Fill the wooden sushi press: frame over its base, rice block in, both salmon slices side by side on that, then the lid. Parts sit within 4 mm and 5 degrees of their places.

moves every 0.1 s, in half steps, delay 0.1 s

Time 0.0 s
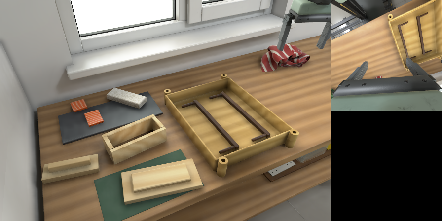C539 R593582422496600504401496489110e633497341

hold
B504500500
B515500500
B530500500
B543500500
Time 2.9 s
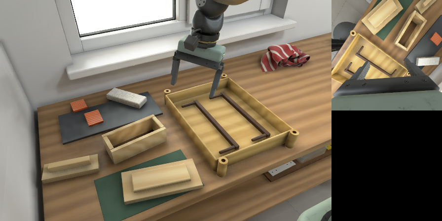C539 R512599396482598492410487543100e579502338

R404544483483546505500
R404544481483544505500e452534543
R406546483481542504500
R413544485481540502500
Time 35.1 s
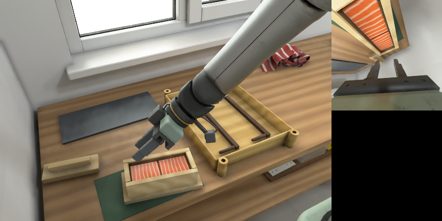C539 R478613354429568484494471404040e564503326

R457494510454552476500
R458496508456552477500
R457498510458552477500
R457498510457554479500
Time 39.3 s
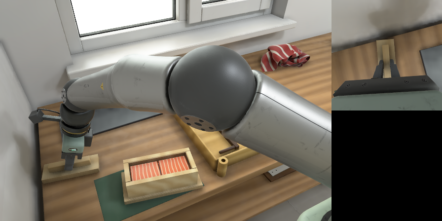C539 R429635364466594492475499597017e512542315

R502470500
R504450499
R517434495
R536426493
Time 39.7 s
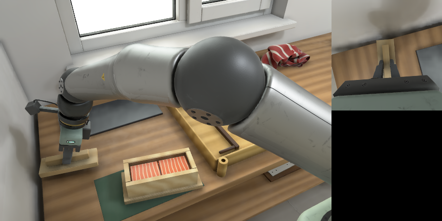C539 R430627364465593492476499597017e514540314

R559430491500502500500
R578446487
R591464486e568428485
R597478485
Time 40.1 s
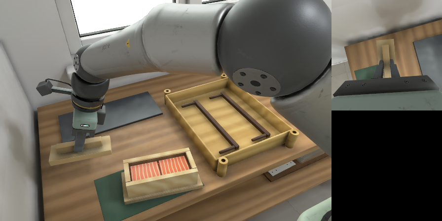C539 R444613361465593493477499597017e525526309

R599490483
R600498481498500500500
R599500483
R599500485
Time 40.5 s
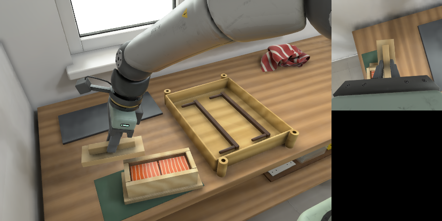C539 R466611357464593492477499597017e541512307

R593504484500502498500
R584506486
R570510488
R553514492
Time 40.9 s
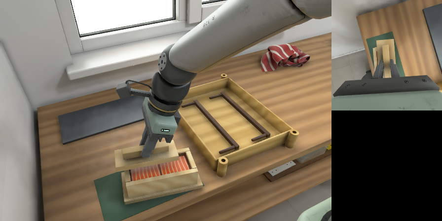C539 R486612354465593492478499597017e556504307

R529518496
R513518498
R502512500
hold
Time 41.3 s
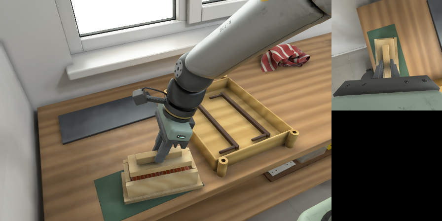C539 R492616353465593492478500597017e560502308

hold
R500500500
hold
R500502500
R500506500
R500510500
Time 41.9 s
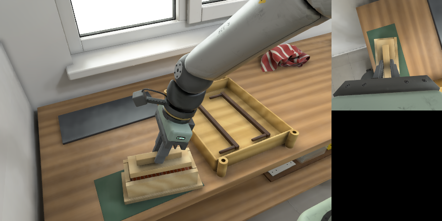C539 R492617353465593492478500597017e559503308

R500510500
R500510500
R500510500
R500510500
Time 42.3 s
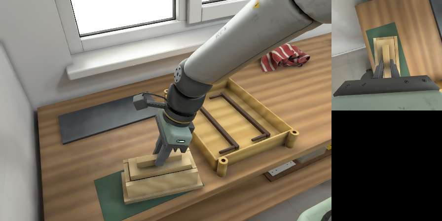C539 R492619353465593492478500597017e557503308

R500508500
R500506502
hold
R500500500
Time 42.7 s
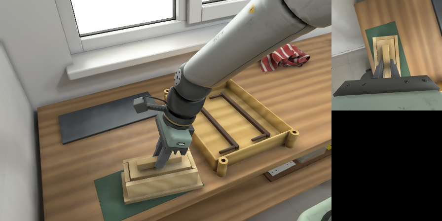C539 R492621353465593492478500597018e556504308

hold
hold
R500500500498500500519
hold
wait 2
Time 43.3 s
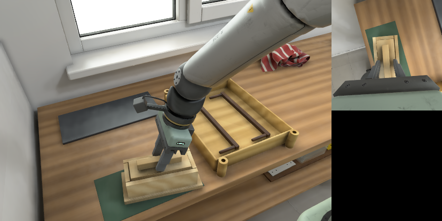C539 R492621353465593492478500597037e556504308

R502496500
R504486501502500500500
R510470502502500500540
R518450504500500500540
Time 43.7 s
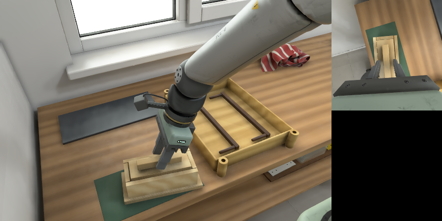C539 R492619353465593492478499597036e557503308

R525428507500500500540
R529412506500500500515
R529414506
R527424508
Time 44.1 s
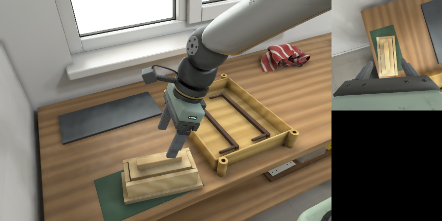C539 R498602354465593493478499597081e573498309

R519442506
R514462503
R506480501
R502492500
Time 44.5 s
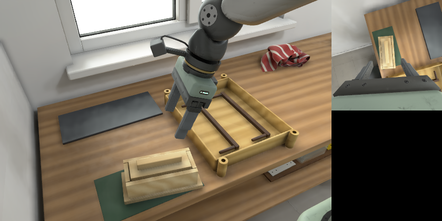C539 R502591355465593492478500597081e589496314

hold
hold
hold
hold
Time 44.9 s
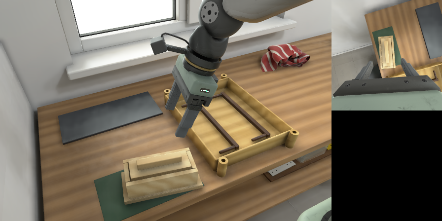C539 R502590355465593492478500597081e590496314

hold
hold
hold
hold
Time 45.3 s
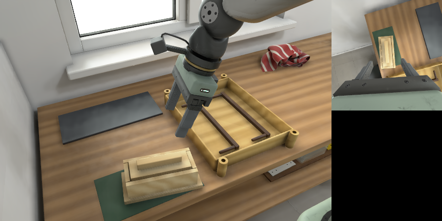C539 R502590355465593492478500597081e590496314

done
